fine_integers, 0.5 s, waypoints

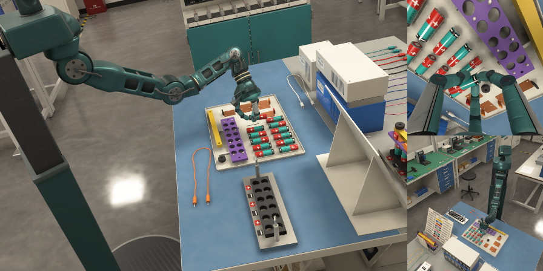R 613 -136 71, 4 1 -100, 15 99 1, 18, tips 0 -19 152, 13 7 151, -15 9 152. Base. Camera -116 -1151 880, 37 74 -57, 82 -55 -18
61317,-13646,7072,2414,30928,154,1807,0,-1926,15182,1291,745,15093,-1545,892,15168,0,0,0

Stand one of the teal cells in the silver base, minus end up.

60293,-22905,10013,8958,26964,3399,311,0,-901,14743,482,240,14682,-445,-108,14468,17,0,13
